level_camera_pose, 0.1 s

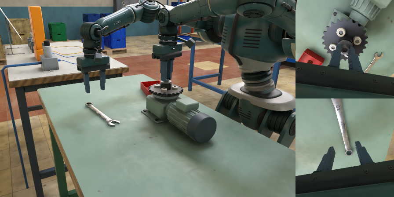R -197 306 883, -1 100 0, -80 0 -60, 51. L 70 256 867, -1 100 1, -71 0 -71, 18. Base. Camera 405, 0 37 93, 100 -1 0
R451577471499600500420500440051 L517564467499600501429500429018 B500500500

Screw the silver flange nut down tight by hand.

R451576471 L518564467499600500404499471000
